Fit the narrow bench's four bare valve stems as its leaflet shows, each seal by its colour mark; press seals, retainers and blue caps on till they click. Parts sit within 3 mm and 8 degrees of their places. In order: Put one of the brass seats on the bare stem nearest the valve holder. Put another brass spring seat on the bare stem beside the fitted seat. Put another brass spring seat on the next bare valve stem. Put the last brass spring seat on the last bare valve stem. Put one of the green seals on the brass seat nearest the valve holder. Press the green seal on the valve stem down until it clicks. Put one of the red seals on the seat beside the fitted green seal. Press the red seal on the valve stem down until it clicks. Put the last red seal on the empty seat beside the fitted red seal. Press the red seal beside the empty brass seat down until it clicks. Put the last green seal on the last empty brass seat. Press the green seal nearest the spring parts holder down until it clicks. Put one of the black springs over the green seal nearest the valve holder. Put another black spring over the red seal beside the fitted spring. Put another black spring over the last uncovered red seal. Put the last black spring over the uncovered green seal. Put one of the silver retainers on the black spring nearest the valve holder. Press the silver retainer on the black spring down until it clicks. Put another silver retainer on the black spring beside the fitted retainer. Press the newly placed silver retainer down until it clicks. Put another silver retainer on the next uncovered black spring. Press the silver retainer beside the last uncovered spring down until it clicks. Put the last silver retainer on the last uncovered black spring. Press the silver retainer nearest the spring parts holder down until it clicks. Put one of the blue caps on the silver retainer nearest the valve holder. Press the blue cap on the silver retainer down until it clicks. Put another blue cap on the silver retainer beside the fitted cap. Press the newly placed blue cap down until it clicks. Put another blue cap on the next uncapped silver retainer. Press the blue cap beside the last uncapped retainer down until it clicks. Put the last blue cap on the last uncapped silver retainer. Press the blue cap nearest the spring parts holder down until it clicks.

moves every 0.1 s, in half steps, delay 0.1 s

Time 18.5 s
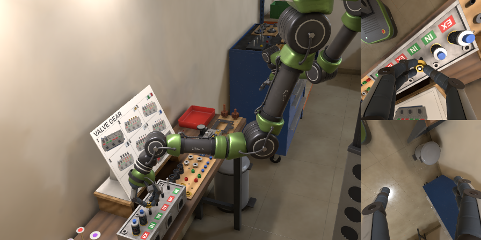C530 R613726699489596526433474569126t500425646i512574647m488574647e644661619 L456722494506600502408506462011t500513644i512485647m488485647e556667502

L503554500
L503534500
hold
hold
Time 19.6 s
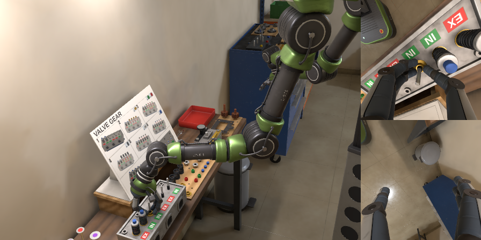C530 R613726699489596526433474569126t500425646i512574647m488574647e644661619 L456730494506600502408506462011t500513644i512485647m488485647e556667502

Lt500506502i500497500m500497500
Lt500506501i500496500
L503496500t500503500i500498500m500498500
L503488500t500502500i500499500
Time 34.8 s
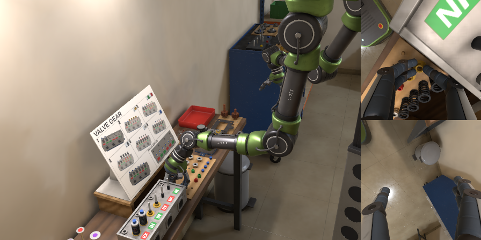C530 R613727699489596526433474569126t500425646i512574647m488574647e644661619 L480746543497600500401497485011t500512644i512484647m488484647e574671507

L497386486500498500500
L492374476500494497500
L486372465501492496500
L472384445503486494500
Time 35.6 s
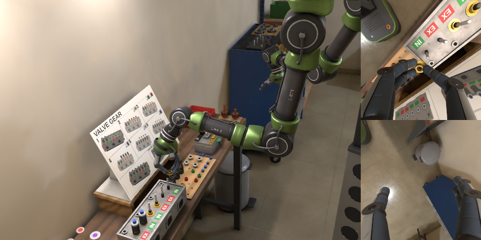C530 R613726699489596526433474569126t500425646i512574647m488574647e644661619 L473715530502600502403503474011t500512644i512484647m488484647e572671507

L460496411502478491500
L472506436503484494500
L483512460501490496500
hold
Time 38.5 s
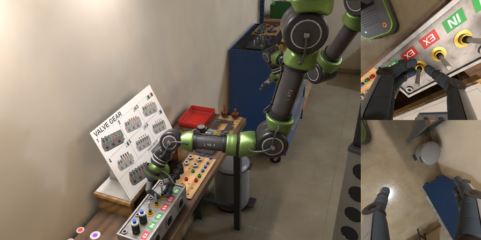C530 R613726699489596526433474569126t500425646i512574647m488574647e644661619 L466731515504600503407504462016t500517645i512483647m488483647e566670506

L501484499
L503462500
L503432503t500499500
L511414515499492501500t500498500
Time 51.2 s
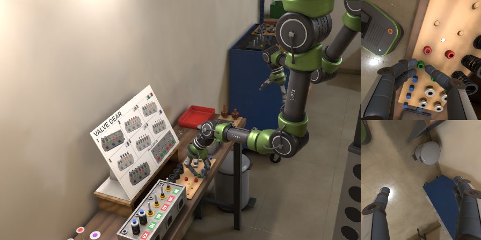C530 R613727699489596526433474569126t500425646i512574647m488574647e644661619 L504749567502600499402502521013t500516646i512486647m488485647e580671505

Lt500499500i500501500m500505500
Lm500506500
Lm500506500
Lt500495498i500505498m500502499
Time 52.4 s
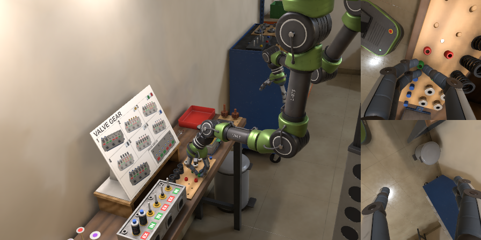C530 R613727699489596526433474569126t500425646i512574647m488574647e644661619 L504747566502600499402503520003t500511645i512487647m488495645e581671505

L446420417500480500500
L440414406500478500500
L435410399500476500500
L434408398500476500500
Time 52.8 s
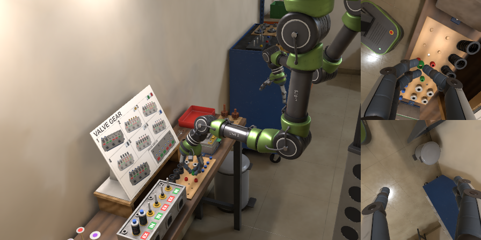C530 R613726699489596526433473569126t500425646i512574647m488574647e644661619 L496736555502600499401503511003t500512645i512488647m488495645e582672503

L432408397499476501500
L431414395499476501500
L431420392499476501500
L427432387500474500500
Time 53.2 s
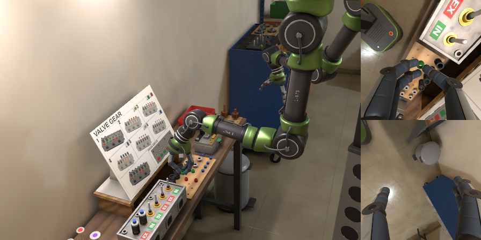C530 R613726699489596526433474569126t500425646i512574647m488574647e644661619 L486722540502600500400502498003t500512645i512488647m488495645e581671504

L424446381499472499500
L420464377499470499500
L417480375497470500500
L417490375499470501500
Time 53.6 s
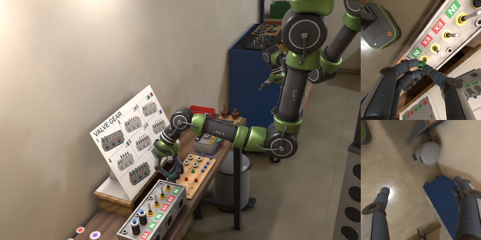C530 R613726699489596526433473569126t500425646i512574647m488574647e644661619 L474713522503600500401503484003t500512645i512488647m488495645e573671505

L420496377499472501500
L430502390499474501500
L443508409499480501500
L461518436499486501500
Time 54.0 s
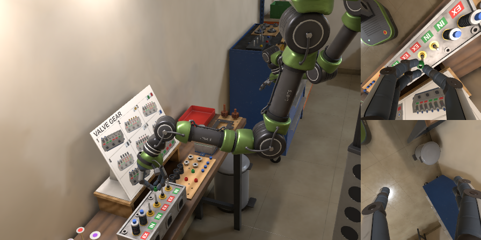C530 R613726699489596526433474569126t500425646i512574647m488574647e644661619 L461712503503600501405503469003t500512645i512488647m488495645e562669504

L477522463499492501500
L491520483
hold
hold
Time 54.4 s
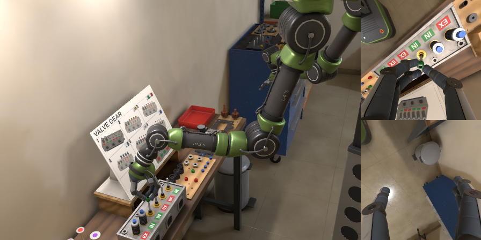C530 R613726699489596526433474569126t500425646i512574647m488574647e644661619 L456715496503600500407503463003t500512645i512488647m488495645e557668502

hold
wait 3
L504498498
hold
hold
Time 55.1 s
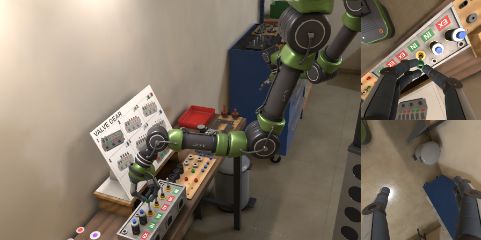C530 R613726699489596526433474569126t500425646i512574647m488574647e644661619 L456716495502600500407502463003t500512645i512488647m488495645e557668502

hold
hold
L501504501497500497500
L501510501496500496500
L501518501496500496500
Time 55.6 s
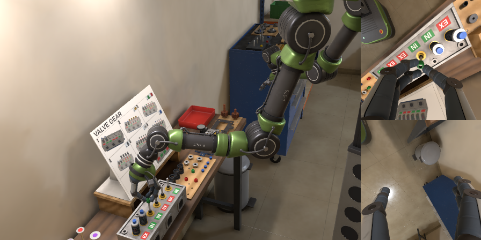C530 R613726699489596526433473569126t500425646i512574647m488574647e644661619 L456716495503600500407502463003t500512645i512488647m488495645e557668502

L503528500
L501542499
L501552499
L501550499
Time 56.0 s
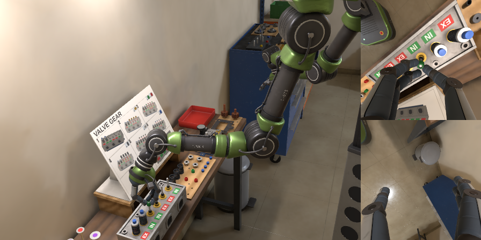C530 R613726699489596526433474569126t500425646i512574647m488574647e644661619 L456721496504600498407503462003t500512645i512488647m488495645e556668503

L503540500
L503526500
hold
hold
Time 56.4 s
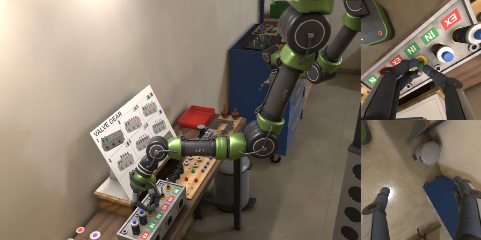C530 R613726699489596526433474569126t500425646i512574647m488574647e644661619 L456727495504600498407503462003t500511645i512488647m488495645e556668503

hold
hold
Lt500498499i500504499
Lt500499500i500500501
Lt500502500i500498500m500498500
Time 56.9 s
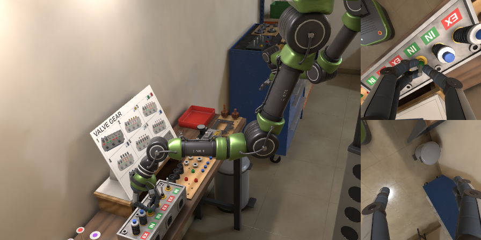C530 R613726699489596526433474569126t500425646i512574647m488574647e644661619 L456727496504600498407503462003t500512645i512488647m488495645e556668503

Lt500503500i500497500m500497500
Lt500504500i500496499m500495500
Lt500506500i500495500m500491501
L501498499t500504500i500497499m500492501
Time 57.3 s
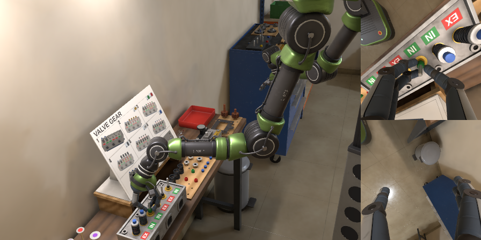C530 R613726699489596526433474569126t500425646i512574647m488574647e644661619 L456728496504600498407503462010t500515646i512484647m488492645e556668503

Li500499499m500493501
hold
hold
L501494496
L501486493502500504500
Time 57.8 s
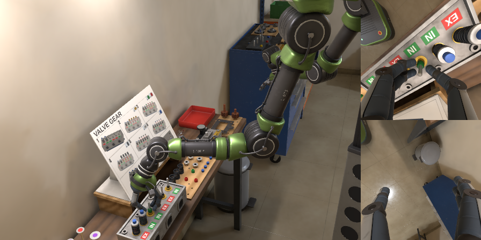C530 R613726699489596526433474569126t500425646i512574647m488574647e644661619 L456728496504600498407503462018t500518646i512483646m488484646e556668503

L497480489502500507500
L487478485503500508500m500499500
L482486484
L482500487
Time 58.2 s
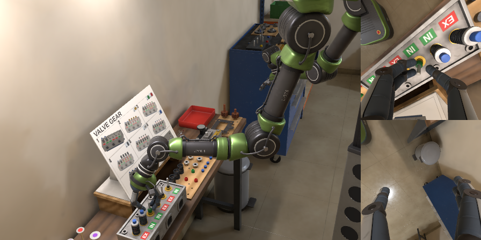C530 R613726699489596526433474569126t500425646i512574647m488574647e644661619 L455725494502600499407501463018t500518646i512483646m488484646e557668502

L488516492
L496526496501500501500
L500530497i500501500
L500536497i500503500
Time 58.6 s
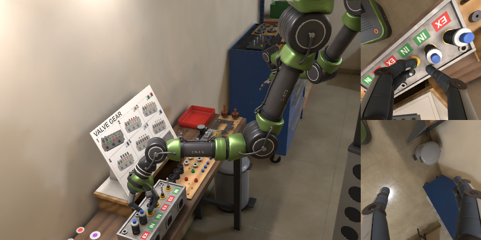C530 R613726699489596526433473569126t500425646i512574647m488574647e644661619 L453726493500600500407500463020t500518646i512481646m488482646e555667502

L499534499m500502501
L497534497i500504501
Li500504502
Li500504502
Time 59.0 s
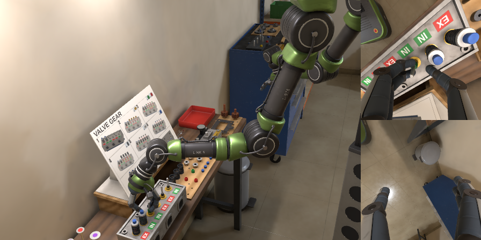C530 R614727700488596526433473570126t500425646i512574647m488574647e644661619 L453727493500600500407500463020t500518646i512481645m488483645e554667502

Li500505502
Lm500502502
Li500506502
Li500507502
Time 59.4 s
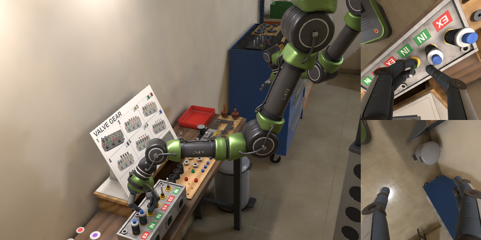C530 R614727699488596526433473569126t500425646i512574647m488574647e644661619 L453726493501600500407501463020t500518646i512480646m488482646e554667502

Li500507501
L499530499i500508501m500503501
L499518499
L501506499
L507496501i500508500
L510478504
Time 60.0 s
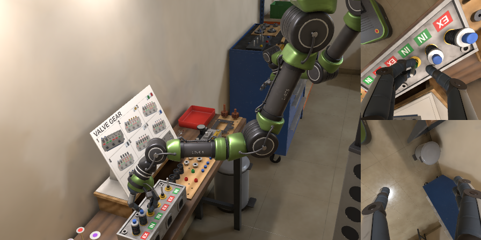C530 R614727699489596526433473569126t500425646i512574647m488574647e644661619 L453726493501600500407501463019t500518646i512482648m488483647e554667502

L513458507
L519436520500496503500i500506498
L530424544500490503500i500504498m500499499
L543432575500484500500i500501498m500498499
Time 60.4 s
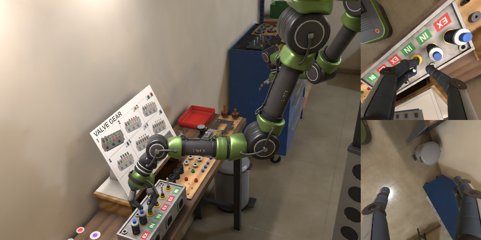C530 R613726699489596526433474569126t500425646i512574647m488574647e644661619 L454722494500600500407500462015t500518646i512488648m488485648e557668502

L554454604500478500500i500499498
L563478623501474499500i500495500
L566492632501470499500i500494501
L569498634501468499500
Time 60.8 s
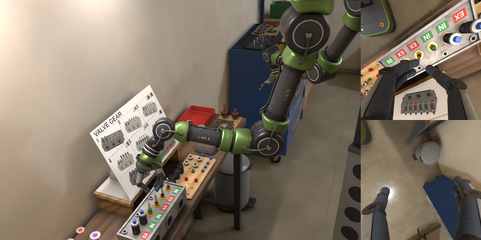C530 R613726699489596526433474570126t500425646i512574647m488574647e644661619 L461713508500600500412500453016t500518646i512487646m488483647e562669505

L571498636501468499500
L571506636501470499500
L569516635501470499500
L566536629501472499500
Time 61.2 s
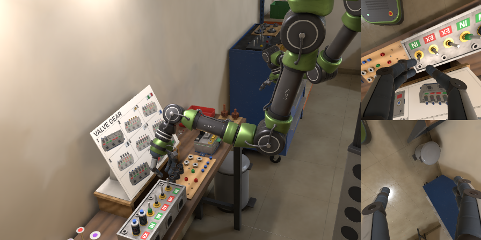C530 R613726699489596526433474569126t500425646i512574647m488574647e644661619 L472713529500600500421501439018t500518646i512483647m488483647e566670509

L561560619501474499500
L557584607501476499500
L549604594501478499500
L542610582501482499500
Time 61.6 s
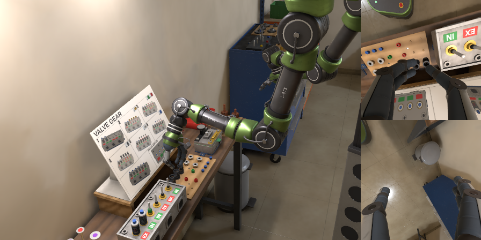C530 R613726699489596526433474569126t500425646i512574647m488574647e644661619 L482721549501600501430501428018t500518646i512483647m488483647e566669514

L535608568501484499500
L527590550503488500500
L518570530
L510546512
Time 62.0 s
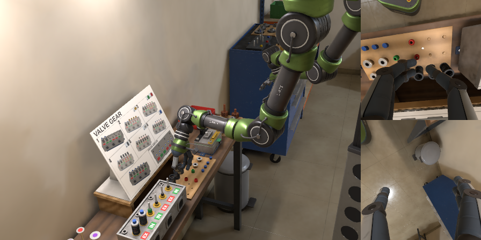C530 R613726699489596526433474569126t500425646i512574647m488574647e644661619 L487738560501600501437501422018t500518646i512483647m488483647e564668519

L504524504
hold
hold
hold
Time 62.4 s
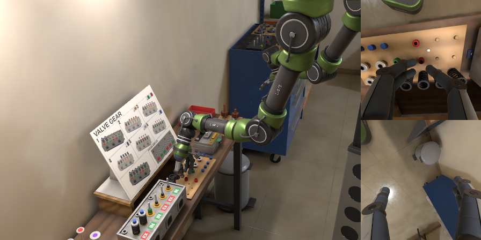C530 R613726699489596526433473569126t500425646i512574647m488574647e644661619 L489743562501600502439502421018t500518646i512483647m488483647e563668520

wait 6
L500500497
hold
hold
hold
L501504499
L501510499
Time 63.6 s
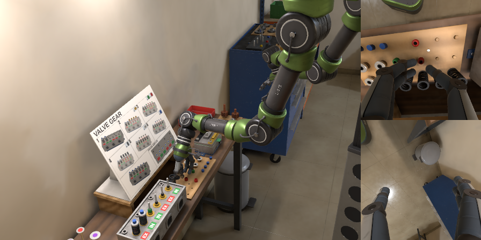C530 R613726699489596526433474569126t500425646i512574647m488574647e644661619 L488744562501600502439502421018t500518646i512483647m488483647e563668520

L501522499
L501530499
L501530499
L500524497
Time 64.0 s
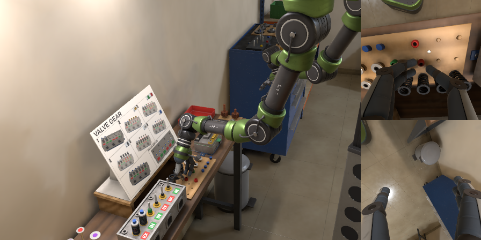C530 R613726699489596526433474569126t500425646i512574647m488574647e644661619 L488747562501600502439502421018t500518646i512483647m488483647e562667521

L500514497
hold
L501502499
hold
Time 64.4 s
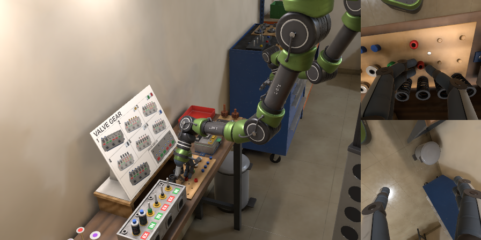C530 R613726699489596526433473569126t500425646i512574647m488574647e644661619 L488749562501600502439502421018t500518645i512483647m488483647e561667521

hold
Lt500495500i500505500m500505500
hold
Li500505500m500505500
Lt500495500i500505500m500505500
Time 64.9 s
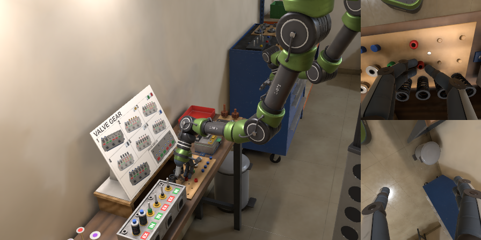C530 R613726699489596526433473569126t500425646i512574647m488574647e644661619 L488749562501600502439502421013t500516645i512486647m488486647e561667521

Lt500499500i500501500m500505500
Lm500505500
Lt500501500m500505500
Lt500498499i500503499m500501499
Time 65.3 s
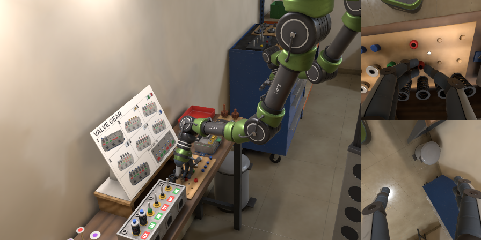C530 R613726699489596526433473569126t500425646i512574647m488574647e644661619 L488749562501600502439502421008t500514646i512487647m488491647e561667521

Lt500494498i500506498m500502498
Lt500493498m500502498
L501494499
L500484497t500496499
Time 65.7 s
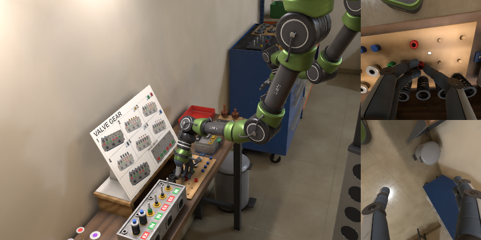C530 R613726699489596526433474569126t500425646i512574647m488574647e644661619 L488749562501600502439502421004t500513645i512488647m488494645e561667521

L497464489500502500500t500497499
L489440474500506500500t500499500i500505498m500499501
L481416455499512499500
L473396437499516499500
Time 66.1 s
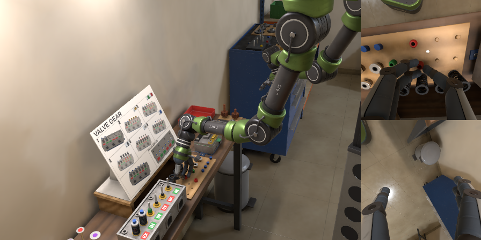C530 R613727699489596526433474569126t500425646i512574647m488574647e644661619 L488745561501600502438502422004t500512645i512488647m488495645e563668520

L467382426499520499500t500498499
L464378418499522499500
L457386408499524499500
L452402396499526499500t500496499m500501500
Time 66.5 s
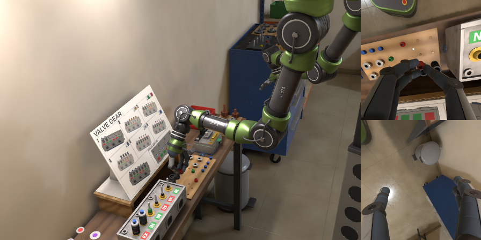C530 R613726699489596526433474569126t500425646i512574647m488574647e644661619 L483728551502600501431502428005t500513645i512488647m488494646e566669514

L444424383499530499500i500506498m500501499
L440450371499534499500t500497499i500505499
L437470365497536497500
L435486361496536499500m500499500
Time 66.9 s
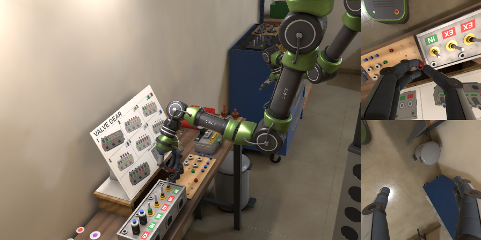C530 R613727699489596526433474569126t500425646i512574647m488574647e644661619 L475715534503600501420503439004t500512645i512488647m488495645e566670510

L438492369497534500500i500505498m500499501
L446498382497532500500
L457502408499524501500
L473510437499516501500
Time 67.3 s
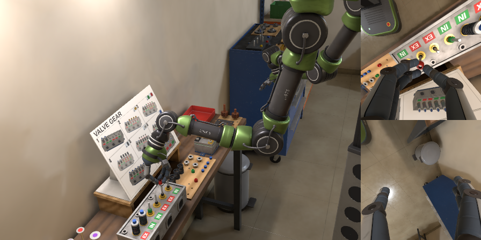C530 R613726699489596526433473569126t500425646i512574647m488574647e644661619 L465714514505600499411504455005t500512645i512488647m488494646e562669507

L487514464499510501500
L495510482
hold
hold
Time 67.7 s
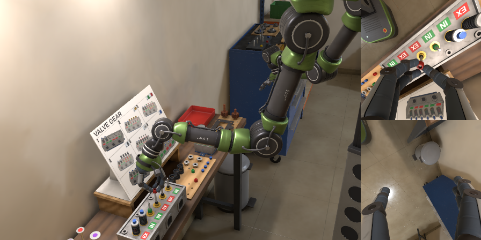C530 R613726699489596526433474569126t500425646i512574647m488574647e644661619 L461715506504600498407503462005t500512645i512488647m488494646e561669505

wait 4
L501498501
hold
hold
hold
